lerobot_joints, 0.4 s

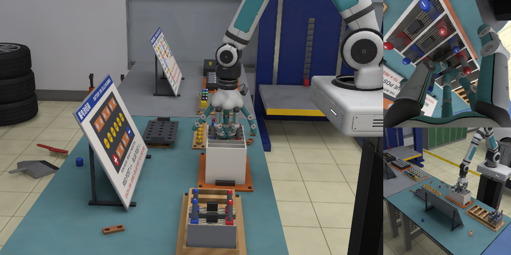R joints 18 23 133 0 24 -103, 418 -112 144, 0 0 -100, 8 100 0, 8, tips 0 -12 146, 89 -29 145, 7 10 146, -7 10 145, -100 -32 140. Torso joints 774. Base. Camera 587 1311 684, -4 -94 -34, -100 4 1
{"j1.pos": 17.5, "j2.pos": 23.0, "j3.pos": 133.0, "j4.pos": 0.3, "j5.pos": 24.1, "j6.pos": -103.2, "grip.pos": 5, "thumb_x.pos": 0.0, "thumb_y.pos": -11.5, "thumb_z.pos": 145.9, "index_x.pos": 89.0, "index_y.pos": -28.6, "index_z.pos": 144.9, "middle_x.pos": 7.2, "middle_y.pos": 10.2, "middle_z.pos": 146.0, "ring_x.pos": -7.4, "ring_y.pos": 10.3, "ring_z.pos": 145.5, "little_x.pos": -99.5, "little_y.pos": -32.3, "little_z.pos": 140.3, "t1.pos": 773.7, "forward.pos": 0.0, "left.pos": 0.0, "turn_left.pos": 0.0}

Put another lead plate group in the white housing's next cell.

{"j1.pos": 17.5, "j2.pos": 22.9, "j3.pos": 133.2, "j4.pos": 0.2, "j5.pos": 23.8, "j6.pos": -103.1, "grip.pos": 3, "thumb_x.pos": 0.0, "thumb_y.pos": 12.7, "thumb_z.pos": 128.3, "index_x.pos": 88.7, "index_y.pos": -28.5, "index_z.pos": 145.1, "middle_x.pos": 0.2, "middle_y.pos": -10.4, "middle_z.pos": 132.7, "ring_x.pos": -1.2, "ring_y.pos": -9.4, "ring_z.pos": 132.5, "little_x.pos": -99.8, "little_y.pos": -32.2, "little_z.pos": 140.4, "t1.pos": 774.1, "forward.pos": -0.1, "left.pos": -0.1, "turn_left.pos": 0.0}
